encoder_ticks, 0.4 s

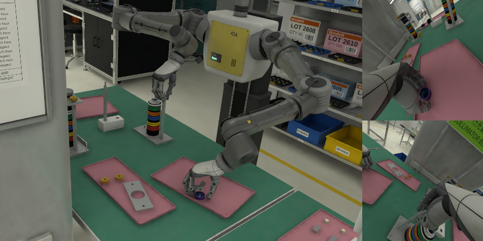R joints 89 34 -72 114 -123 96 -80, 519 22 201, 0 0 -100, 100 -8 0, 8, tips 16 36 134, 25 60 134, 7 61 134, -11 44 70. L joints 55 66 -66 78 115 -49 -55, 680 392 22, 0 -1 -100, -46 89 -1, 39, tips 14 -23 134, 26 -79 135, 7 -79 135, -11 -44 71. Torso joints 712. Base. Camera 1483 1000 755, -67 -61 -43, -70 71 9
3060,2437,1225,3342,653,3144,1135,8,16,36,134,25,60,134,7,61,134,-11,44,70,2676,2795,1299,2936,3362,1488,1423,39,14,-23,134,26,-79,135,7,-79,135,-11,-44,71,712,0,0,2048

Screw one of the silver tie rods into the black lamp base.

3062,2425,1224,3328,657,3171,1170,0,19,68,121,23,49,129,6,51,129,-11,44,66,2676,2793,1299,2932,3362,1487,1422,40,14,-23,134,26,-79,136,7,-78,135,-11,-43,71,712,0,0,2048
